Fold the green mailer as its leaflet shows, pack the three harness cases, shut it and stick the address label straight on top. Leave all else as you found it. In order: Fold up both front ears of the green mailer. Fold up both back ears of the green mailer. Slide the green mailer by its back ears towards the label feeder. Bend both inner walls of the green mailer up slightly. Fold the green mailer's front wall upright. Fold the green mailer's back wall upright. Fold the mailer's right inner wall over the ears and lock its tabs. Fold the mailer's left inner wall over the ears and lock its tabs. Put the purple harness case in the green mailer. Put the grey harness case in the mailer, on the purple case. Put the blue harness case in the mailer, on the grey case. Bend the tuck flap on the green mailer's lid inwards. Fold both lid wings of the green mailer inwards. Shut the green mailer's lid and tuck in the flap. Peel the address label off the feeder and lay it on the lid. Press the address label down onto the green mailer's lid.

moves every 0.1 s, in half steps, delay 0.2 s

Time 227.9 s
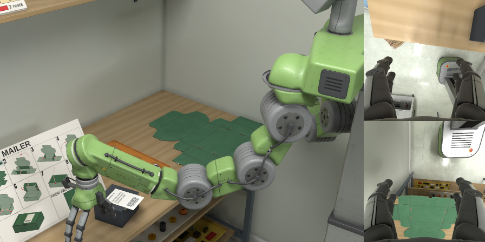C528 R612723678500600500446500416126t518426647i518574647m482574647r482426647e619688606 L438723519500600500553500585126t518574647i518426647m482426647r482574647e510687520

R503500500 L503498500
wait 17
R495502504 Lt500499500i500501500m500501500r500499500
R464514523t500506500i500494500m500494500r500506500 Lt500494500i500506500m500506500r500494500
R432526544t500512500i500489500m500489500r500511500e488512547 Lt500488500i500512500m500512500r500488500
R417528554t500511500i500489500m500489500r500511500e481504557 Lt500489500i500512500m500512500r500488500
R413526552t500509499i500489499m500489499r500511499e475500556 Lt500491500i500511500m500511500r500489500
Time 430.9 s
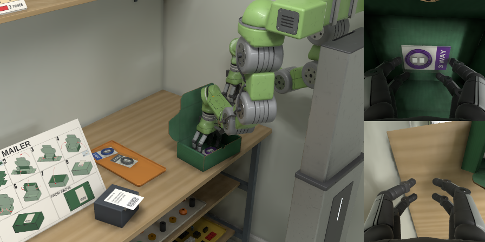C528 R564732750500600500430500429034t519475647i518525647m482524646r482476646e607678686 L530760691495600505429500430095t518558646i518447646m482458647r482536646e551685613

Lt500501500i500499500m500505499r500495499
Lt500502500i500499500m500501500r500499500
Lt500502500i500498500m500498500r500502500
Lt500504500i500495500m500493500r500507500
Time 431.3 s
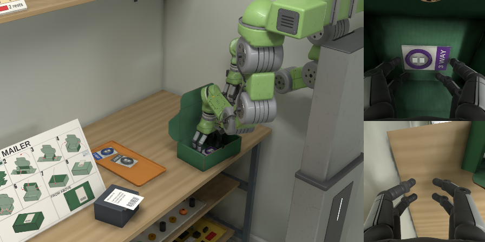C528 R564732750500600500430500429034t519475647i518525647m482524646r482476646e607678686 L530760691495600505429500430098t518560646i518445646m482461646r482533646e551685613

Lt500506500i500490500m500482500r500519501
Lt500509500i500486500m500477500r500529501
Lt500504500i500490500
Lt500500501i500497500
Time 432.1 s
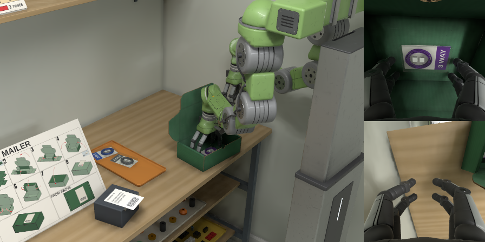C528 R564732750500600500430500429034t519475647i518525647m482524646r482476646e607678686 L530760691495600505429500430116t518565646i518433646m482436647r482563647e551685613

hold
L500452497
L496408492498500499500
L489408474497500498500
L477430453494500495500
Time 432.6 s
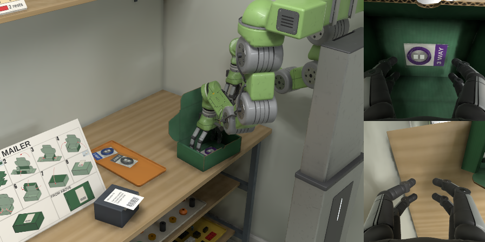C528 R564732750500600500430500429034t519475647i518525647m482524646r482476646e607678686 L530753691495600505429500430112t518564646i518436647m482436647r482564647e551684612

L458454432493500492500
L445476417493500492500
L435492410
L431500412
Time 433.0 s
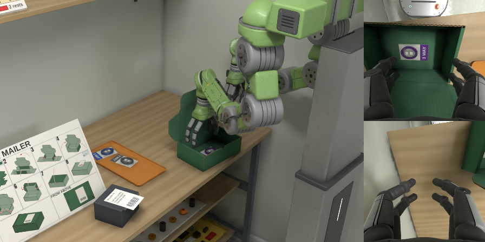C528 R564732750500600500430500429034t519475647i518525647m482524646r482476646e607678686 L523740679499600502429501430112t518564646i518436647m482436647r482564647e550681607

L435506420
L441510429
L456520448
L474528468
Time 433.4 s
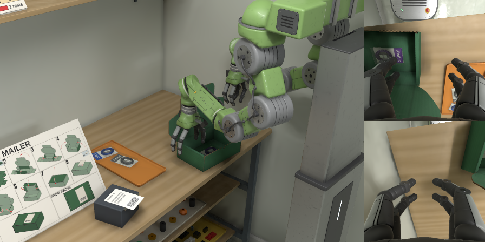C528 R564732750500600500430500429034t519475647i518525647m482524646r482476646e607678686 L509740661501600501429501430112t518564646i518436647m482436647r482564647e550682597

L487532483
L498532493
L501524496
Lm500503501
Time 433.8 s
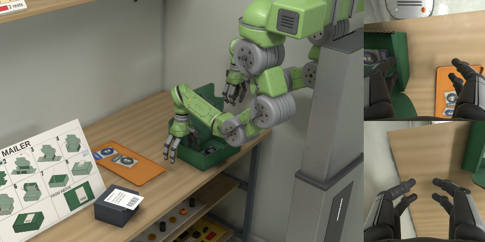C528 R564732750500600500430500429034t519475647i518525647m482524646r482476646e607678686 L504746656501600501429501430115t518564646i518434646m482433646r482564647e551684594

L500500497
hold
hold
hold
L490468490500498500500t500495500i500506500m500501500r500495500
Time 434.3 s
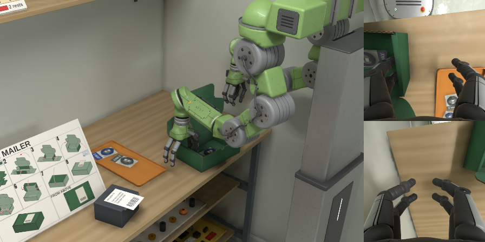C528 R564732750500600500430500429034t519475647i518525647m482524646r482476646e607678686 L504748655500600500429500430113t518564646i518435646m482435646r482564647e551685594

L475438479502496501500t500489500i500512500r500489500
L453444466502492504500t500489500i500513500r500488500
L435464457502488504500t500492500i500506500r500490500
L423480466504486505500t500495500i500506500m500499500r500495500
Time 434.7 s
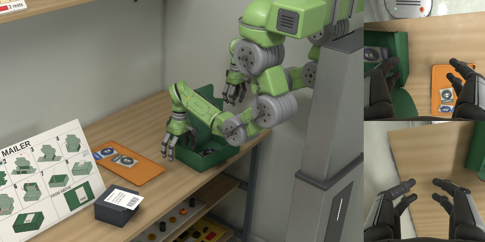C528 R564732750500600500430500429034t519475647i518525647m482524646r482476646e607678686 L500740653499600501431500428097t518557646i518443646m482436647r482557647e551683593

L415490484504484505500t500496500r500497500
L410496511504484505500t500503501i500509500m500509501r500493500
L409500532504484508500t500504500i500501500m500503500r500499500
L412506545504486508500t500499500m500507500
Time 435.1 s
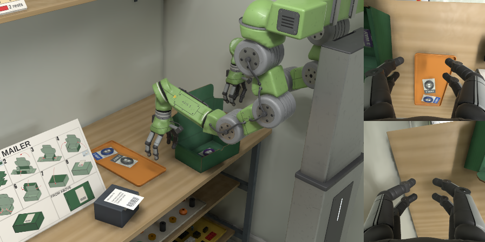C528 R564731750500600500430500429034t519475647i518525647m482524646r482476646e607678686 L482736647496600504439501421083t518550646i518451646m482436647r482550647e545681595

L416510553502486507500m500509500
L420514561502488507500t500499500i500502500m500502500r500498500
L425516564504490508500t500493500i500513500m500511501r500487500
L431518563505492506500t500499500i500499500m500501500r500501500
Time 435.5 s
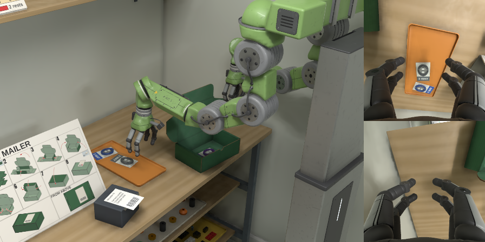C528 R564732750500600500430500429034t519475647i518525647m482524646r482476646e607678686 L462739658492600505448500414083t518550647i518452646m482446647r482549647e531679606

L440516558504492505500m500503499
L461510539t500502500m500501499r500507500
L483504520502498504500
L495500506i500499500
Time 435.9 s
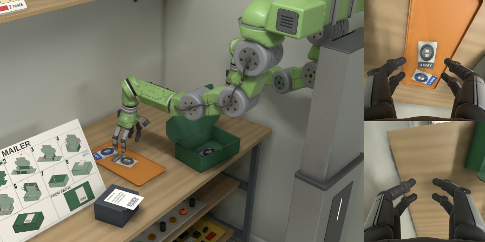C528 R564732750500600500430500429034t519475647i518525647m482524646r482476646e607678686 L448743670489599506454500411080t518549647i518453647m482449647r482547647e516672618

hold
hold
hold
L491528498500504500500
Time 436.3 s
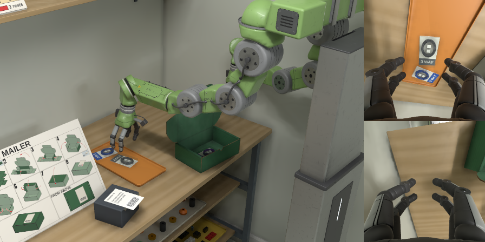C528 R564731750500600500430500429034t519475647i518525647m482524646r482476646e607678686 L446743672488599506454500411082t518549647i518451646m482450646r482548647e514671620

L481556496502508501500
L484558495502508501500
L490550497
L494540498
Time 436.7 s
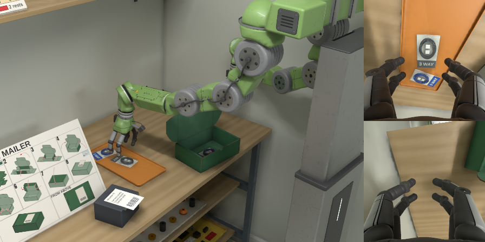C528 R564732750500600500430500429034t519475647i518525647m482524646r482476646e607678686 L443751672488599507451500413082t518549647i518451646m482450646r482548647e511671621

L498530499
L501514498
hold
hold
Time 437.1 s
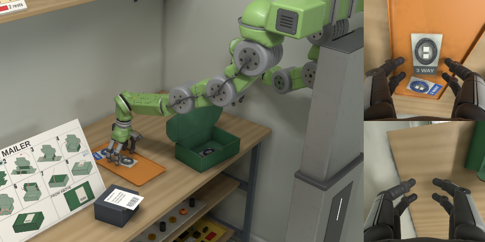C528 R564732750500600500430500429034t519475647i518525647m482524646r482476646e607678686 L442760672488599507450500414082t518549647i518451646m482450646r482548647e507669623

hold
Lt500494500i500506500m500506500r500495500
Lt500489500i500512500m500512500r500489500
Lt500489500i500512500m500512500r500489500
L503498500t500492500i500512500m500512500r500488500
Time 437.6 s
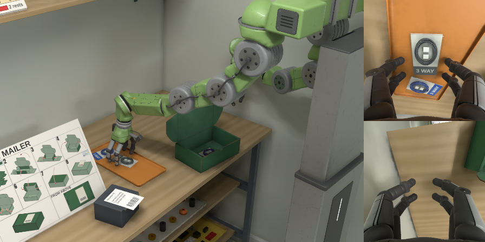C528 R564732750500600500430500429034t519475647i518525647m482524646r482476646e607678686 L442760672488599507450500414080t518548647i518452646m482451646r482548647e507669623

Lt500490500i500511500m500512500r500488500
Lt500497500i500504500m500504500r500496500
Lt500491498i500512498m500512498r500488497
Lt500485496i500523494m500522494r500478494
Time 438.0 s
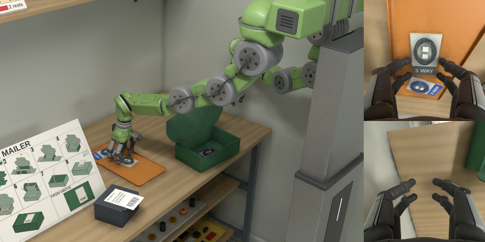C528 R564732750500600500430500429034t519475647i518525647m482524646r482476646e607678686 L442760672488599507450500414055t518536647i518465647m482465647r482535647e507669624

Lt500482496i500526493m500525493r500475493
Li500526493
Lt500484496
Lm500521495
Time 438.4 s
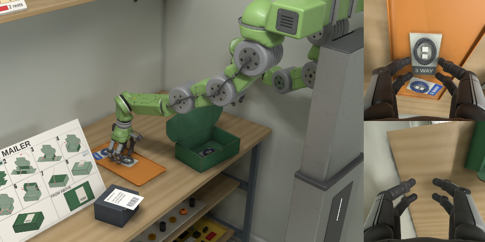C528 R564732750500600500430500429034t519475647i518525647m482524646r482476646e607678686 L442760672488599508450500414052t518534646i518466646m482467646r482533646e507669624

Lt500483496i500527493m500517496r500483496
hold
hold
L509474492
L517442487498502499500
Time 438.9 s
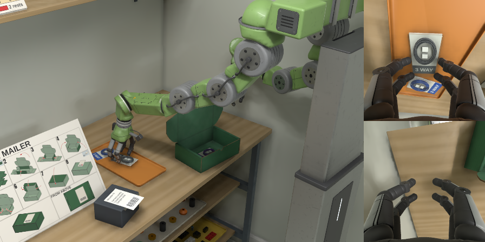C528 R564732750500600500430500429034t519475647i518525647m482524646r482476646e607678686 L442759672487599508450500414052t518534646i518466646m482471645r482529645e507669623

L527424480
L544428468500502497500e545524466
L559440454496506495500e549528461
L568452446495508494500
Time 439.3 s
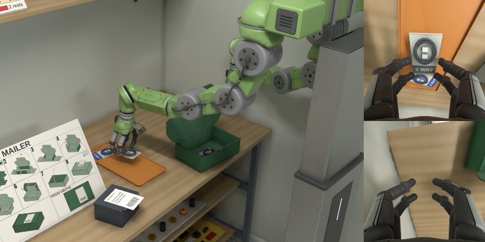C528 R564732750500600500430500429034t519475647i518525647m482524646r482476646e607678686 L446747669487599507449500414052t518534646i518466646m482471646r482529646e514673619

L572462439495510494500
L577468440496512492500
L584472447496512492500
L588478458495512494500
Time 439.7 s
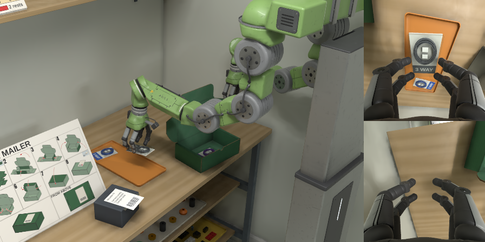C528 R564732750500600500430500429034t519475647i518525647m482524646r482476646e607678686 L461737657491599506443500418052t518534646i518466646m482471646r482529646e527679608

L593486479495514494500
L594492500496514495500
L590496527500512497500
L584500547500508500500
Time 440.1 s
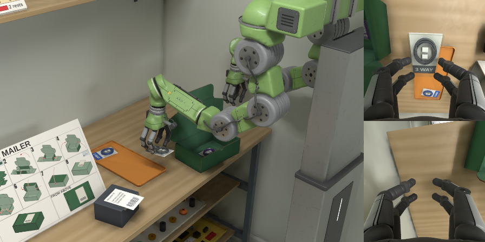C528 R564731750500600500430500429034t519475647i518525647m482524646r482476646e607678686 L481734650495600504435500424052t518534646i518466646m482471646r482529646e541681599

L581502562502508501500
L579502568503508502500
L579502568504506501500
L579502568504506501500
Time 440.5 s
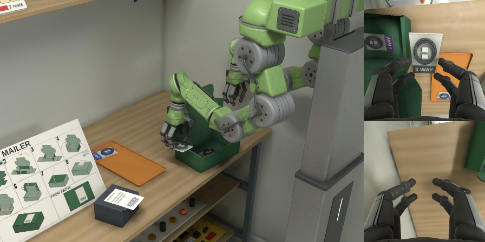C528 R564732750500600500430500429034t519475647i518525647m482524646r482476646e607678686 L499734661494600505430499428052t518534646i518466646m482471646r482529646e548681597

L578502570505504504500
L576502571505502504500
L573502566506504502500
L564500558e506502532
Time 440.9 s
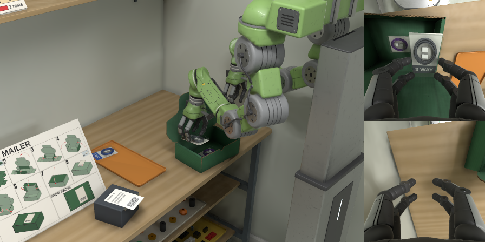C528 R564732750500600500430500429034t519475647i518525647m482524646r482476646e607678686 L516735677491599507428499431052t518534646i518466646m482471646r482529646e551681601

Re499502502 L541500538504502501500e505506524
L520500517
L508498503
hold
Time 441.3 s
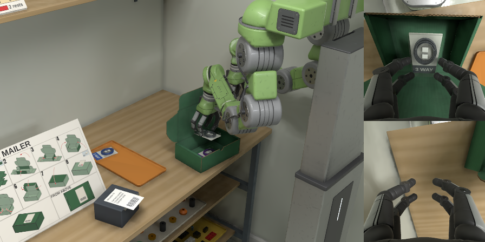C528 R564732750500600500430500429034t519475647i518525647m482524646r482476646e607678686 L528735688490599510427499432052t518534646i518466646m482471646r482529646e552681607

hold
L500498500
L500498500
L501504498
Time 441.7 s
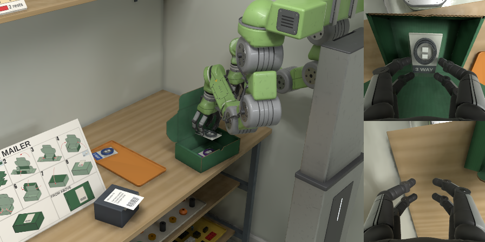C528 R564732750500600500430500429034t519475647i518525647m482524646r482476646e607678686 L528735688490599510427500432052t518534646i518466646m482471646r482530646e552681607

L500536497
L501568496
L501574496501498498500
L501566496
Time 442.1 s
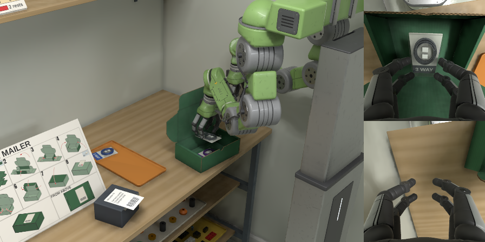C528 R564732750500600500430500429034t519475647i518525647m482524646r482476646e607678686 L528741689490599510427500432052t518534646i518466646m482471646r482530646e552682607

L501550496
L501538496
L501518498
hold
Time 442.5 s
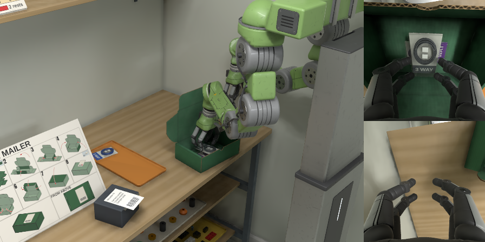C528 R564732750500600500430500429034t519475647i518525647m482524646r482476646e607678686 L528754688491599510427500431052t518534646i518466646m482471646r482530646e552686607

L501502496i500527492r500483496
hold
Lt500487497i500520495m500513497r500487498
Lt500496499i500507499m500504499r500496499
Lt500501500i500499500m500499500r500501500
Lt500501500i500499500m500498500r500502500
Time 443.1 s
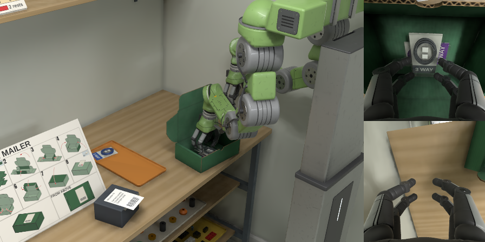C528 R564732750500600500430500429034t519475647i518525647m482524646r482476646e607678686 L528756688490599511427500431052t518535646i518466646m482470646r482529646e552686607

Lt500502500i500498500m500497500r500503500
Lt500502500i500498500m500497500r500503500
Lt500505500i500495500m500492500r500508500
Lt500507500i500493500m500489501r500512501
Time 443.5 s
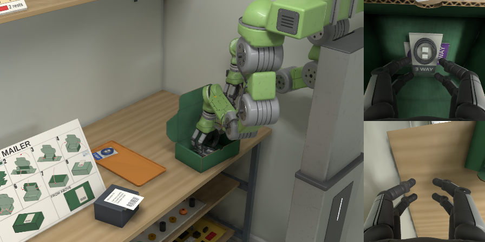C528 R564732750500600500430500429034t519475647i518525647m482524646r482476646e607678686 L528756688491599511427500431057t518537646i518464647m482469646r482531646e552686607

Lt500504500i500495500
Lt500502500i500497500
Lr500502500
hold
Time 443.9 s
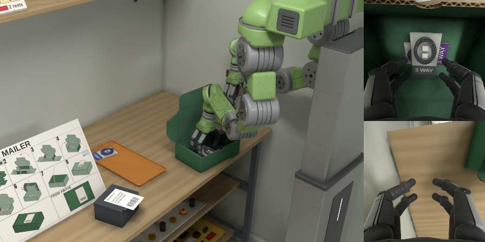C528 R564732750500600500430500429034t519475647i518525647m482524646r482476646e607678686 L528756688491599511427501431069t518543646i518458647m482459647r482542647e552686607

hold
L501452498t500505500i500494500m500494500r500505500
L498410496t500511500i500489500m500489500r500511500
L486408485498500499500t500516500i500484500m500484500r500516500
L471430469t500517500i500482500m500482500r500518500
L451456452495500496500t500515501i500482500m500482500r500517500
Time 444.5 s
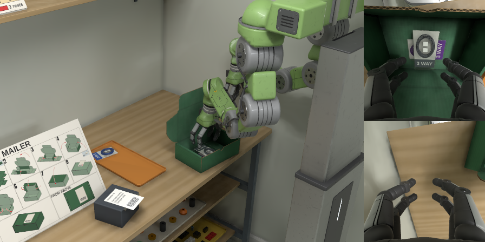C528 R564732750500600500430500429034t519475647i518525647m482524646r482476646e607678686 L528746688491599511427501431079t518548647i518453647m482453647r482547647e552684606

L435478437494500495500t500511500
L426490428495500496500t500507499
L424496424495500496500
L424498424495500496500t500501500
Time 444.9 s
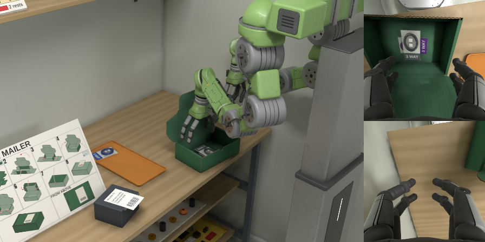C528 R564732750500600500430500429034t519475647i518525647m482524646r482476646e607678686 L518736678493599508427501431121t518568647i518431647m482431647r482568647e551682602

L421496425496500499500
L420496426497502500500
L421498429497502500500t500499500
L419498435499502502500
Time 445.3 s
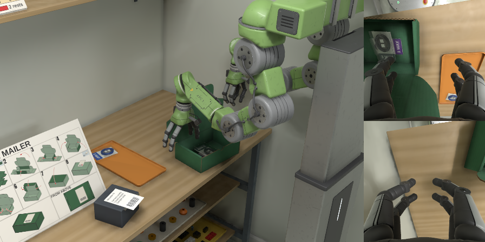C528 R564732750500600500430500429034t519475647i518525647m482524646r482476646e607678686 L501735662496600506427501432125t518571647i518430647m482430647r482570647e549682596

L415498447502502504500
L410500471507502510500
L406502495512504514500
L404502516517504517500
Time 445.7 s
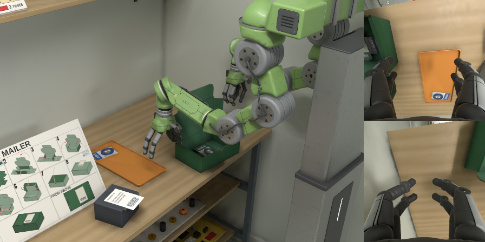C528 R564732750500600500430500429034t519475647i518525647m482524646r482476646e607678686 L483735648496600506426502433124t518570647i518430647m482430647r482570647e545682596

L405502531520504520500
L408506544522504521500
L414508553523502522500
L418508561523502522500
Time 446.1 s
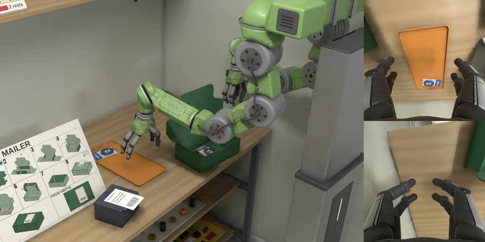C528 R564732750500600500430500429034t519475647i518525647m482524646r482476646e607678686 L462736651486597518424502436124t518570647i518430647m482430647r482570647e536683599

L420510565523502522500
L423510567523502522500
L424510569525502521500
L427508565523502519500
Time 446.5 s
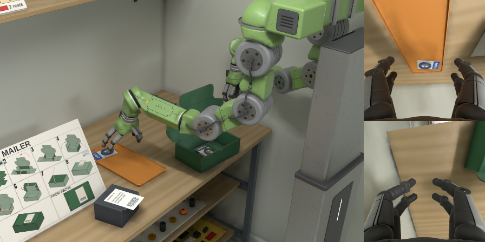C528 R564732750500600500430500429034t519475647i518525647m482524646r482476646e607678686 L442739664474590534422501437124t518570647i518430647m482430647r482570647e526683604

L436508557520502517500
L458504536513500512500
L481500519508500509500
hold
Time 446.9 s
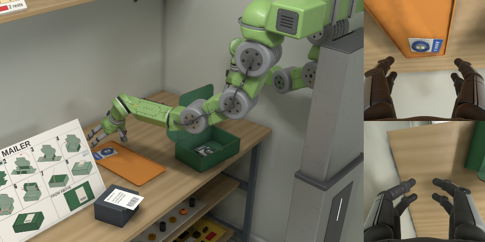C528 R564732750500600500430500429034t519475647i518525647m482524646r482476646e607678686 L426741679464580548421501439124t518570647i518430647m482430647r482570647e515679610

hold
hold
hold
L500498500
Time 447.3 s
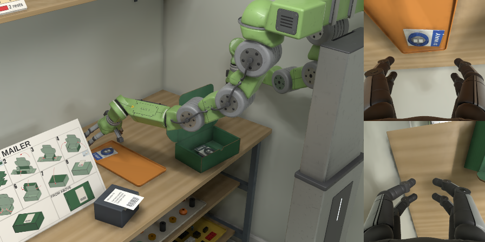C528 R564731750500600500430500429034t519475647i518525647m482524646r482476646e607678686 L423741681461577551421500439124t518570647i518430647m482430647r482570647e514679611

L500498500
L502512504t500495500i500504500m500504500r500496500
L503534510
L504546511500498500500i500504500m500504500
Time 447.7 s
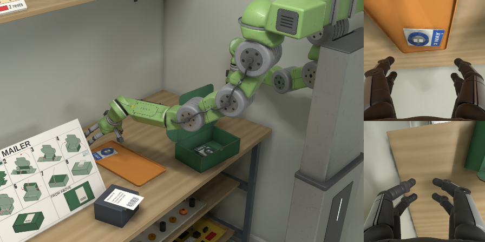C528 R564732750500600500430500429034t519475647i518525647m482524646r482476646e607678686 L423741681461577551421500439124t518570647i518430647m482430647r482570647e513679611

L503544510t500498500i500504500m500504500r500497500
L501538508t500501500i500502500m500502500
L501530506t500494502i500511502m500511502r500489502
L502524501t500499500i500501500m500501500r500499500
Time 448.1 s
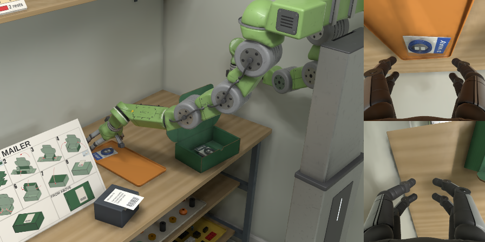C528 R564732750500600500430500429034t519475647i518525647m482524646r482476646e607678686 L423751684461577551421500439114t518564647i518435647m482435647r482565647e511678614

L502520501t500494501i500509501m500509501r500492501e479476515
L503514500t500503499i500496499m500496499r500504499
Lt500496500i500507500m500507500r500493500
L502500497t500502499i500495499m500495499r500505499
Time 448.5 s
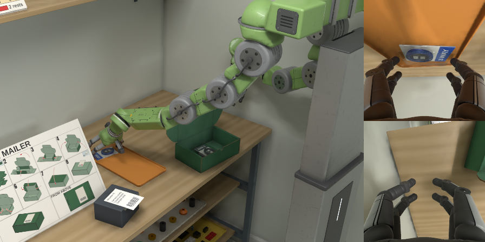C528 R564732750500600500430500429034t519475647i518525647m482524646r482476646e607678686 L423757685461577551421500439105t518562647i518441648m482441648r482560648e507674617

L501496498i500496499r500504499
Lm500494499
Lt500493500i500505499m500505499r500495499
Lt500487500i500511500m500510500r500490500
